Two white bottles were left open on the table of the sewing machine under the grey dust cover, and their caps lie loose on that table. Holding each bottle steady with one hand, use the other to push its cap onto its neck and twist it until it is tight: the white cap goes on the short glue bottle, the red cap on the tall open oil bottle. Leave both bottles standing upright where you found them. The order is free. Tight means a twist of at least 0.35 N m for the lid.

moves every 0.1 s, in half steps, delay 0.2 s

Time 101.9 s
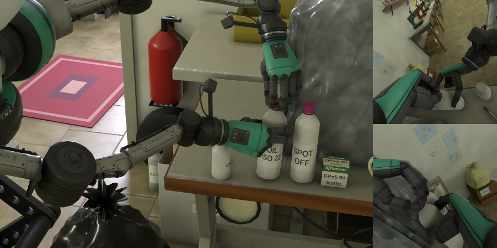C530 R544682564559531574578500438048t516515624i523578625m506577625r490543556l478542551e439658483 L543665562500600500481500598003t522459623i521446624m504436627r488444621l472444609e463613610

hold
hold
hold
Lt495491497i500502499l500501500
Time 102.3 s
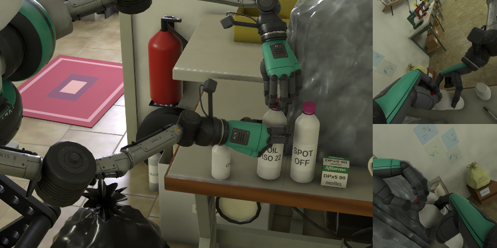C530 R544682564559531574578500438048t516515624i524578625m506578625r490543556l478542551e439658483 L543665562500600500481500598003t522459623i521446624m504437627r488444621l472444609e463613611

Lt495494497i500500499m501508497r500498500l500499500
Lt494504500i500493501m500501498r500494501l499492501
Lt493514501i500486502m500495499r500489501l500485500
Lt494516502i500484502m500493499r500490500l500489500
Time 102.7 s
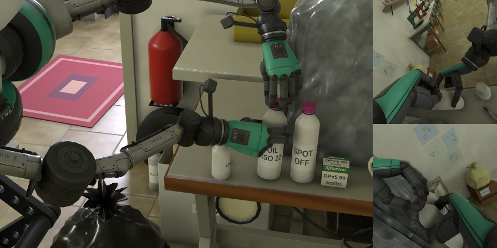C530 R544682564559531574578500438048t516515624i524578625m506578625r490543556l478542551e439658483 L543665562500600500481500598005t521460623i521445623m504436627r488442621l472443610e463613611

Lt493517501m500493499r500491500l501493499
Lt494513500l500495500
Lt497506500i500499500m500499500
Lt500499500l500497500
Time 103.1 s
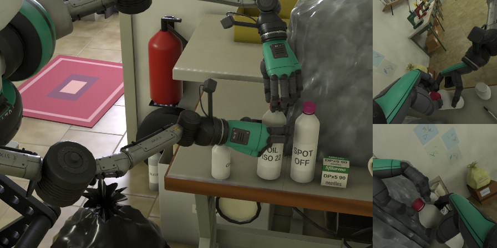C530 R544681564559531574578500438048t515515624i524578625m506578625r490543556l478542551e439658482 L543665562500600500481500598034t514478624i521430625m504429625r488430621l472430609e463613611

L502500501500474500500
L504500502500434500500t502497500
L502496501500412500500
L501494498499410497500
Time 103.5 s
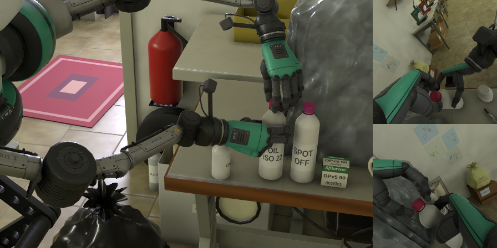C530 R544681564559531574578500438048t514515624i524578625m506578626r490543556l478542551e439658482 L543665562499600501459499591033t514477624i521430625m504429625r488429621l472427609e459611615

L502496496499414497500
L501496494498416499500
L501496494498422499500e489420457
L501496498498448499500
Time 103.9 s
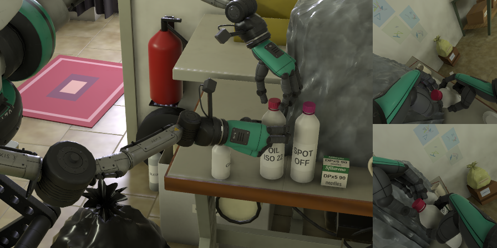C530 R544681564559531574578499438048t514515624i524578625m506578626r490543556l478542551e439658482 L543665562499600500412499548033t515477624i521430625m504429625r488429621l472427609e453599617

hold
L501500503500496500500
Rt503537489m500481495
hold
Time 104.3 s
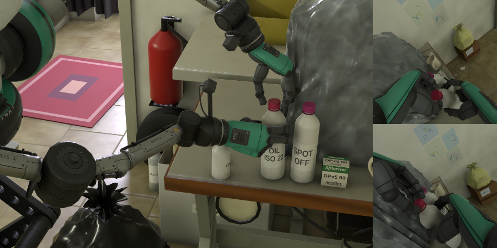C530 R544681564559531574578499438048t513515624i524578625m506578626r490543556l478542551e439658482 L544665562500600500404500526033t515477624i521430625m504429625r488429621l472427609e452592613

hold
hold
L501500498
Rt504538489
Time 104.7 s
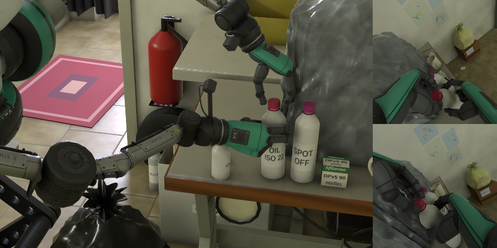C530 R544681564559531574578499438048t514515624i524578625m507578626r489543556l478542551e439658483 L544664562500600500404500526033t515477624i521430625m504429625r488429621l472427609e452592613

hold
hold
L496502498t500496500i500505500m500505500r500505500l500505500
L495504497t500490500i500511500m500511500r500510500l500511500e499506506
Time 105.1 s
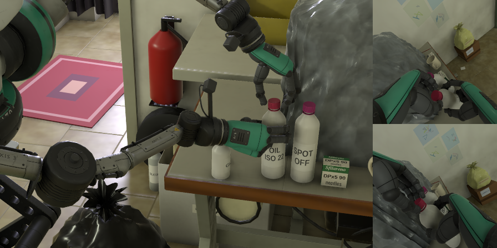C530 R544681564559531574578499438048t514515624i524578625m507578626r489543556l478542551e439658482 L544665562500600500404500527033t515477624i521430625m504429625r488429621l472427609e452592612

Lt500489500i500511500m500511500r500511500l500511500e499506506
Rt504538489 Lt500497499i500501499m500500499r500504500l500504500
Lt501487495i500503497m501502497
Lt502475490i499509495m501505496
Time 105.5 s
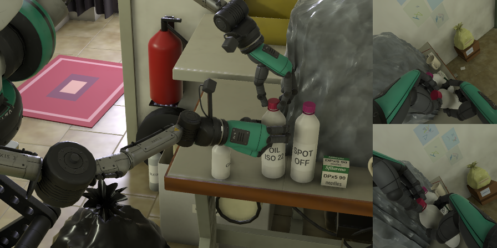C530 R544681564559531574578499438048t514515624i524578625m507578626r490543556l478542551e439658482 L543665561500600500404500527020t515472625i521438626m503435626r488440622l472438609e452592613

Lt502474490i499513496m501508497
Lt501482494i499510497
Lt501482494i500512497m500510497r500502500l500502500
hold
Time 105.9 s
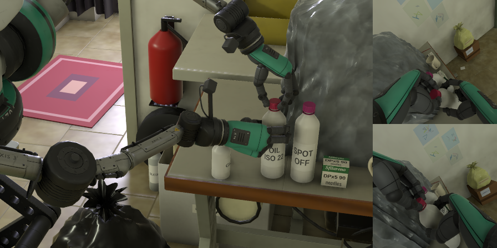C530 R545682564559531574578499438048t515515624i524578625m507578626r490543556l478542551e439658483 L543665561500600500404500527018t516468623i521437625m504433625r488438622l472436609e452593613

Rt504538489i497480496 Lt501481493
Lt501479493i499513496m501511497r500502500l501502500
L497498501
hold
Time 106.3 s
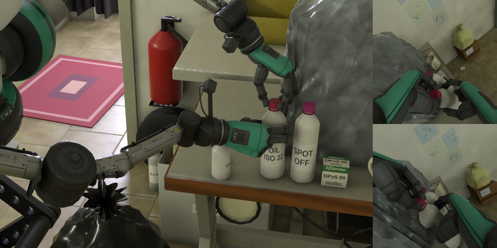C530 R544682564559531574578499438048t515515624i524578625m507578626r490543556l478542551e439658483 L543665561500600500404500527018t516468623i521438625m503433625r488440622l472438609e452593613

L499498502
hold
hold
Lt502476491i499515495m501513495
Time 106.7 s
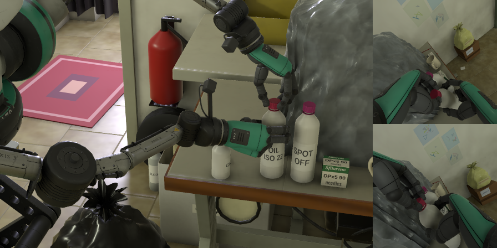C530 R544682564559531574578499438048t515515624i524578625m507578626r490543556l478542551e439658483 L543665562500600500404500527018t516468624i521437625m503433626r488441622l473439609e452593613

L500498500500506500500t503471487i499517493m501515494
L502498501500516500500t503470486i499518493
L504498502500524500500
L502498501500526500500
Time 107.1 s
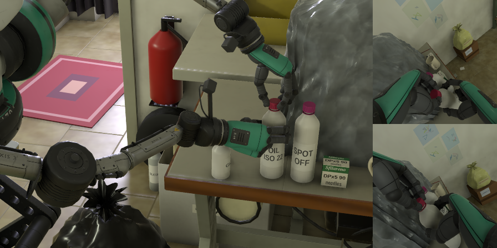C530 R544682564559531574578499438048t516515624i523578625m507578626r490543556l478542551e439658483 L543665562500600500405500532017t517467623i521438625m503434626r488441622l473439609e453594614

L499498502500526500500t501471487
L499500502500526500500t499475489i499517494
L499500502500528500500t497480492i499514495m501512495
L497500501502528501500t496476490i499516494m502512494
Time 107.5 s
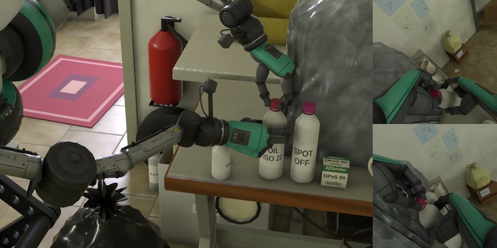C530 R545682564559531574578499438048t516515624i523578625m507578626r490543556l478542551e439658483 L544665562500600500413500550015t519466623i521438625m503435626r488441622l473439609e453599618

L497500501502528501500t496474488i499517493m502513494
L498500499500528500500t495472488i499519493
L500500500500528500500t494472487
L499500502500528500500t493473488
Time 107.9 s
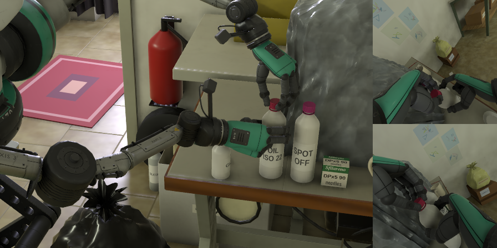C530 R544682564560531574578499437048t516515624i523578625m507578626r490543556l478542551e439658483 L544665562500600500425500566014t522466623i522438625m504435625r488441622l473439609e454604619

L497500501500528500500t491473488m501513495
L497500501500528500500
L499500502500524500500
L500500500502516501500t489477489i498515494m502515494
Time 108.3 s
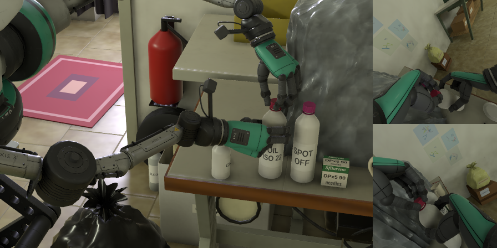C530 R545682564560531574578499437048t517515624i523578625m506577625r490543556l478542551e439658483 L544665562500600500440500580011t523463622i522440625m503435625r488441622l473439609e456608618

L500502500502512501500t488479490
L498502499499510502500
L499502502499510502500t486480491i499514495m502514494
L499502502500510500500t487482492i499511496
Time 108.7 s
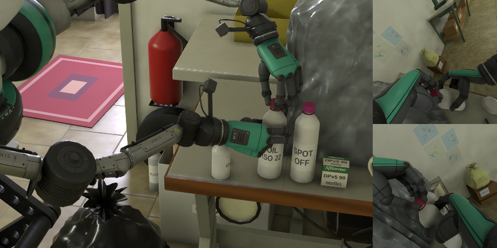C530 R544682564560531574578499437048t517515624i523578625m506577625r489543556l478542551e439658483 L543665562500600500448500585009t521462622i521442624m503435625r488441622l473439609e458609617

Rt500538489m500483496 L499502502500514500500t489484492i500504498m502515493r500501500
L501502503502520501500i500502499m502516493r500505498
L502502501502526501500t500479491i499507497m501512496r500504499l500503500
L502502501500528500500t500477490i499508497m500513496r501504498
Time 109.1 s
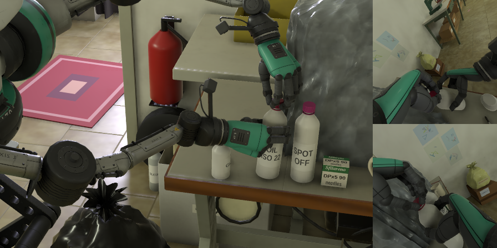C530 R545682564560531574578500437048t518515624i523578626m506577625r489543556l478542551e439658483 L543665562500600500457500590006t518462622i521447622m504435626r487442622l473439609e459611616

L500502500500528500500t500475489i499508497m500514496r501504499
L500502500500528500500t498477489m501514495
Rt499538489 L502502501500522500500t498480491m502513496l500501500
L502502501t497483493i500508498
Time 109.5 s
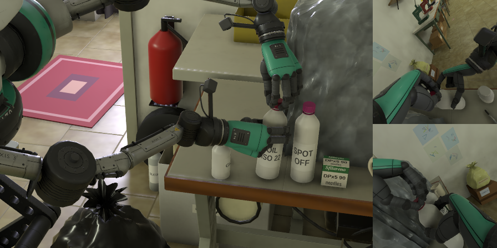C530 R544682564559531574578500438048t517515624i523579626m507578626r490543556l478542551e439658483 L543665562500600500477500597002t521458621i520447623m503436626r487444621l473442609e462613611

Lt496486494i500507498m501511496l500502500
Lt495488495i500506498m501511496
Lt495491497i499504499m501510497l500502500
L500500500500500500500t495492497
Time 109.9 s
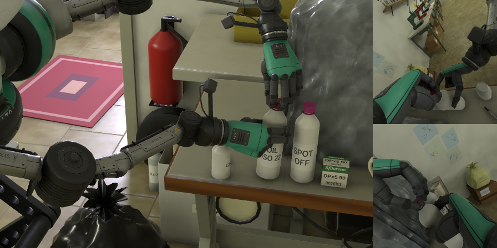C530 R544682564559531574578500438048t517515624i523579626m507578626r489543556l478542551e439658483 L543665562500600499482501598001t522458622i521447623m503436626r488445621l473444609e463614610

hold
hold
Rt499538488
Lt495492497i500503499m500508497r500499500
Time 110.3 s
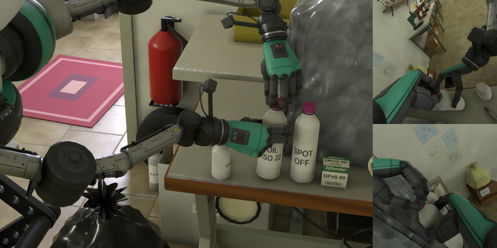C530 R544682564559531574578500438048t517515624i523578626m507578626r490543556l478542551e439658483 L543664562500600499482501598002t522459622i520447624m504437627r488446621l473445609e463614610

Lt494500500i500496501m500503498r500494501l499494500
Lt493512502i501487502m500496499r500489501l498487500
Lt493517502i501483502m501492499r499486501l500485500
Lt493518501m501492499r500490500l500490500
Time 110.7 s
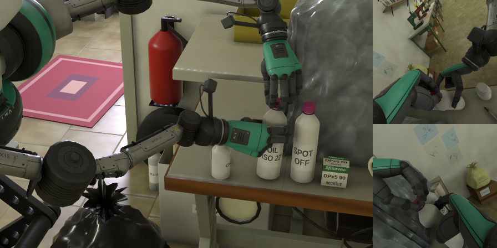C530 R544682564559531574578500438048t516515624i523579626m507578626r490543556l478542551e439658483 L543664562500600499482501598006t521461623i521443625m503437626r488440621l472440609e463613610

Lt493516501i500493500r500493500l501493500
Lt495510500m500498500
Lt499501500
L501498498502484501500t501497500
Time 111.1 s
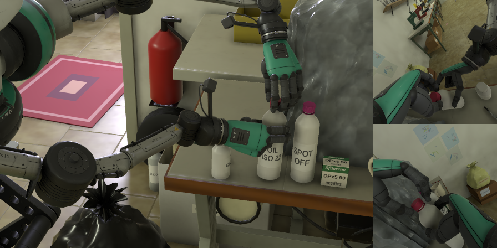C530 R544681564559531574578500438048t515515624i523579626m507578626r489543556l478542551e439658482 L543665562500600499482501598036t514480624i521430626m504429625r487429622l472428610e463614610

L502498501502446501500m500501500
L504498502501416498500
L500494500499410497500t501499500
L499494497498412499500
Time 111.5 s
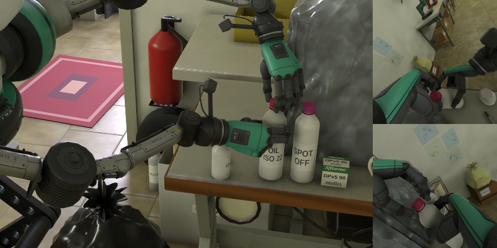C530 R544681564559531574578500438048t514516624i523578626m507578626r489543556l478542551e439658482 L544665562499600501449499586033t514477624i521430626m504430625r487429622l472427610e458609616

Rt502537489i499480496m499481495 L502496496498414499500
L503496495498416499500
L502496496498438499500
L503498499499472497500
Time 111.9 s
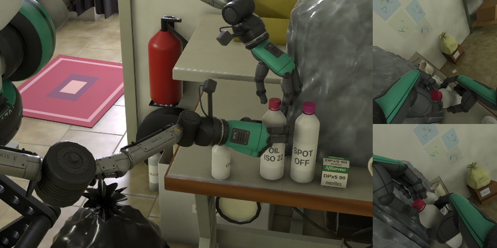C530 R544681564559531574578499438048t514516624i524578626m507579626r489543556l478542551e439658482 L544665562499600500408499538033t515477624i521430626m504430625r487429622l472427610e453596615

L502500501
Rt504537489
Li500501500r500501500l500501500
L498500499t500494500i500507500m500506500r500506500l500506500
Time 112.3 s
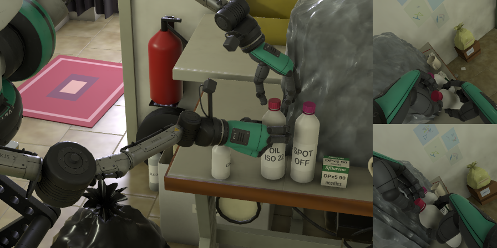C530 R544681564559531574578499438048t514516624i525578626m507579626r489543556l478542551e439658482 L544664562500600500404500526033t515477624i521430626m504430625r487429622l472427610e453593613

L496504500t500489500i500512500m500512500r500512500l500512500
L496504500t500488500i500508500l500508500
Lt500499500i500506500m500500499r500506500l501506499
Lt501491497i500504498m500503498r500504500l501503500
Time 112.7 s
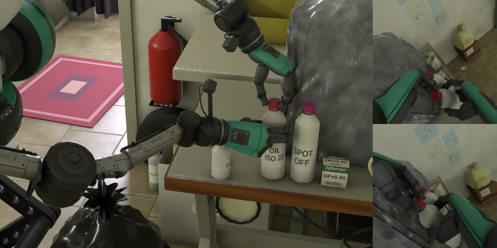C530 R544681564559531574578499438048t514516624i525578626m507578626r489543556l478542551e439658482 L543665562501600500404501527020t515472625i521438626m504436627r487439622l472437610e452593613

Rt505537489 Lt502478492i499511496m500507497r500502500
Lt503472489i499514494m500509497
Lt502477492i499513496
Lt502477492i499514495m501511496r500501500l500502500
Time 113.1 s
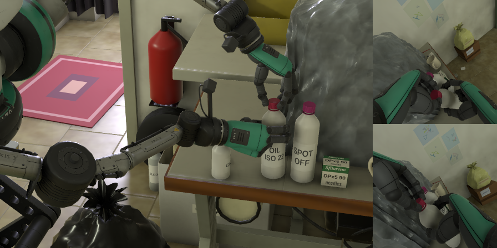C530 R544682564559531574578499438048t515515624i525578626m507578626r489543556l478542551e439658483 L543665562500600500404500527018t516469624i521438626m504434626r487442622l473440610e452593613

hold
hold
L499500502499506502500t501478492
L502500501501516503500
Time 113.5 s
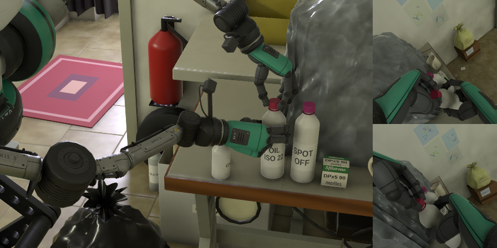C530 R544682564559531574578499438048t515515624i525578626m507578626r490543556l478542551e439658482 L543665562500600500404500527018t516469624i521438626m504434626r487443622l473442610e452593613

L504500502502524501500t501477491
L501500503500528500500t501474490i499516494m501512496
L498500504500528500500t501471487i499518493m501512495
L499500502500526500500t500470487i499519493m501513495
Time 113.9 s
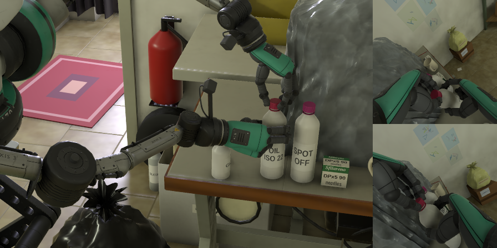C530 R545682564559531574578499438048t516515624i524578626m507578626r490543556l478542551e439658483 L544665562500600500409500542017t518469624i521438626m504435626r487443622l473442610e453597616

L499502502500526500500t498470487
L497502501500528500500t497471488
L497502501500528500500t495472488
L497502501502528501500t494474489
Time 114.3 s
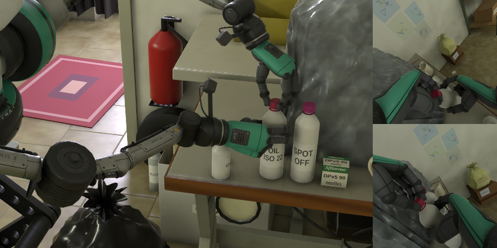C530 R544682564560531574578499437048t516515624i524578626m507578626r489543556l478542551e439658483 L544665562500600500419500559015t521467623i521438626m504435626r487443622l473442610e454602619

L499502502501528503500t493475490i499518493
L500502500499528502500t492476490m501512495
L500502500500524500500t490477490i499517493
L497502501500516500500t488480492i499516494m501510496
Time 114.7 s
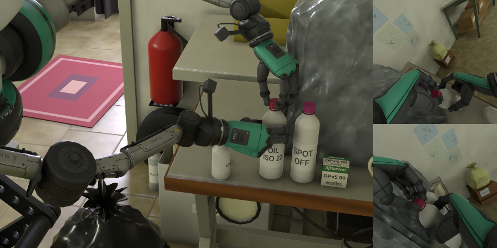C530 R544682564560531574578499437048t516515624i524578626m507578626r489543556l478542551e439658483 L544665562500600500433500574014t522466623i521438626m503436626r487443622l473442610e455606619

L497502501500512500500
L499502502502510501500t487479491m502511496
L499502502502510501500i500517494
L500502500500510500500
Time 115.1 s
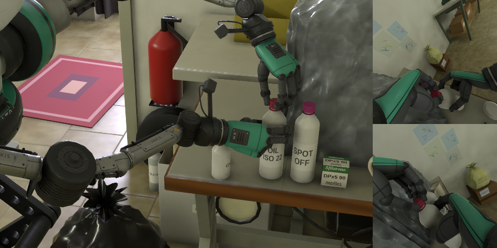C530 R544682564560531574578499437048t516515624i524578626m507578626r490543556l478542551e439658483 L544665562500600500440500580014t522466623i520438625m503436625r487443622l473442610e456608618

L500502500500510500500t486478490m501511495
L499502502502510501500i500513495m501512495
L501502503500510500500t489481492i500506498m501513494r501504498
L501502503500510500500i500503499m502515494r501506498
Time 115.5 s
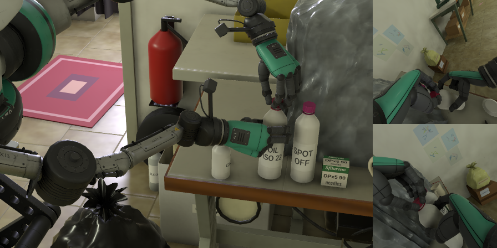C530 R545682564560531574578499437048t517515624i524578626m507578626r490543556l478542551e439658483 L543665562500600500445500584008t517464622i520447623m503435626r487442622l473442610e457609618

L501502503500510500500
L502504501502510501500
L502504501502514501500
L502504501500522500500t490483493m500516494l500501500
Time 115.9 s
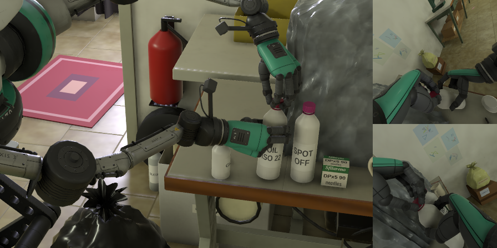C530 R545682564560531574578499437048t517515624i524578626m507578626r489543556l478542551e439658483 L543665562500600500451500587008t517464623i521447623m505435626r487443622l473442610e458610617

L501504503500526500500r501506498l500502500
L501504503502528501500
L502504501502524501500t500482493i500506498m500511497r501504498
L500504500500516500500
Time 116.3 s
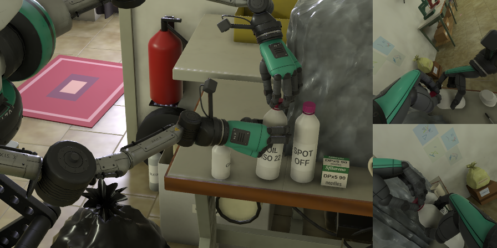C530 R545682564560531574578500437048t518515624i524578626m506578626r489543556l478542551e439658483 L543665562500600500467500595006t519462622i521447623m504436626r487445622l473443610e461612614

L500504500500510500500t498484494r501503499
L500504500500510500500t496487495r501502499l500501500
L502504501502510501500t496489496i499505499
Rt500538489i498480495 L502504501502508501500t495490497i499504499m501509497r500501500
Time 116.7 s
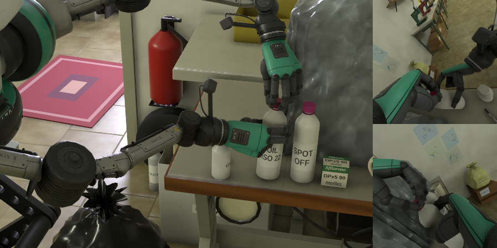C530 R544682564559531574578500438048t517515624i524578626m506578626r489543556l478542551e439658483 L543665562500600499477501597003t522460622i522448623m503436626r488446621l473444610e462613611

L502504501502506501500t495491497i499503499l500501500
Lt494492498
Lt494494498i499502499
Lt494496499m501508498
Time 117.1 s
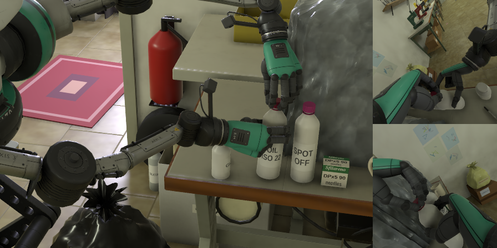C530 R544682564559531574578500438048t517515624i524578625m506578626r490543556l478542551e439658483 L543664562500600500482500598004t522461623i521447624m503437626r487447621l472445610e463613610

L500500500500500500500t494497499i500501500m501507498
hold
hold
hold
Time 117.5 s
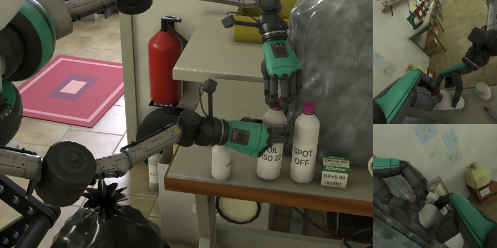C530 R544682564559531574578500438048t517515624i524578625m506578626r490543556l478542551e439658483 L543664562500600500482500598005t522462623i521447624m503437627r487447621l472445610e463613610

hold
L500500500
hold
hold
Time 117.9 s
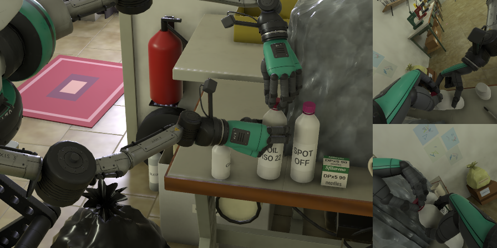C530 R544682564559531574578500438048t516515624i524578625m506578626r490543556l478542551e439658483 L543664562500600500482500598005t522462623i521447624m503437627r487447621l472445610e463613610

hold
Lt494497499i499500500m501506498
Lt494502500i500495501m501502498r500495500l499494500
Lt493510501i500487501m500495499r499487501l499486500
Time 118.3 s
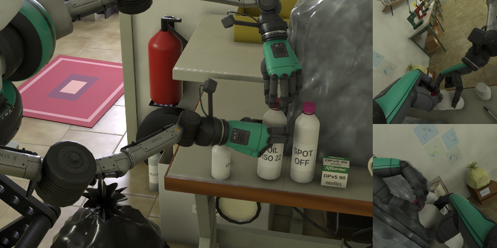C530 R544682564559531574578500438048t516515624i524578625m506578626r489543556l478542551e439658483 L543664562500600500481500598006t522463623i521447624m504437627r487447621l472445610e463613610

Lt493514501i500485501m500492499r499486500l500484500
Rt500538489 Lt493514501i500487500m500491499r501490500l499488500
Lt495512500m500495500r501492500l501493499
Lt498505500
